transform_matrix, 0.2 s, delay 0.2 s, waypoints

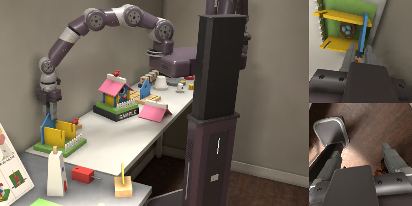R 191 -435 295, 1 -1 -100, 0 -100 1, 94. L 127 692 133, 0 0 -100, 78 62 0, 24. Base. Camera -1333 1049 734, 80 -49 -34, -51 -86 4
right matrix: 1.000 0.001 0.006 0.191 0.001 -1.000 -0.010 -0.435 0.006 0.010 -1.000 0.295; gripper: 0.094
left matrix: -0.625 0.781 -0.002 0.127 0.781 0.625 0.002 0.692 0.003 0.000 -1.000 0.133; gripper: 0.024
base: 0.000 0.000 0.000

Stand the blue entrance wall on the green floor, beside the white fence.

right matrix: 1.000 0.000 -0.001 0.191 0.000 -1.000 0.001 -0.435 -0.001 -0.001 -1.000 0.295
left matrix: -0.619 0.785 0.004 0.127 0.785 0.619 -0.005 0.692 -0.007 0.000 -1.000 0.140; gripper: 0.026
base: 0.001 0.000 -0.001
